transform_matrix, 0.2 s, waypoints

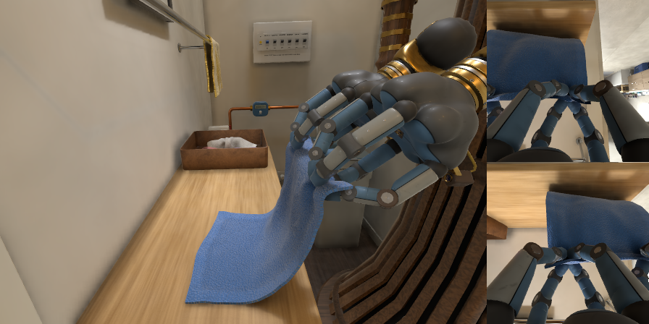R 437 180 1056, 81 1 -59, 41 71 57, 8, tips 0 -15 176, 13 -3 175, -1 13 174, -11 3 173. L 436 333 1055, 81 0 -59, -42 71 -57, 8, tips 0 16 176, 16 4 177, 0 -12 174, -11 -1 174. Base. Camera 534 632 1202, 3 -93 -36, -100 -2 -3
right matrix: -0.421 0.413 0.808 0.437 0.707 0.708 0.006 0.180 -0.569 0.573 -0.590 1.056; gripper: 0.008; thumb: 0.000 -0.015 0.176; index: 0.013 -0.003 0.175; middle: -0.001 0.013 0.174; ring: -0.011 0.003 0.173
left matrix: -0.416 -0.419 0.807 0.436 -0.709 0.705 0.000 0.333 -0.569 -0.572 -0.591 1.055; gripper: 0.008; thumb: 0.000 0.016 0.176; index: 0.016 0.004 0.177; middle: 0.000 -0.012 0.174; ring: -0.011 -0.001 0.174
base: 0.000 0.000 0.000

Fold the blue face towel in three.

right matrix: -0.445 0.438 0.781 0.420 0.703 0.711 0.002 0.179 -0.555 0.550 -0.624 1.066; gripper: 0.000; thumb: 0.000 -0.008 0.172; index: 0.004 0.000 0.169; middle: 0.000 0.004 0.169; ring: -0.004 0.000 0.169
left matrix: -0.438 -0.442 0.783 0.420 -0.710 0.704 0.000 0.333 -0.551 -0.555 -0.623 1.065; gripper: 0.000; thumb: 0.000 0.009 0.172; index: 0.003 0.000 0.169; middle: 0.000 -0.003 0.170; ring: -0.003 0.000 0.170
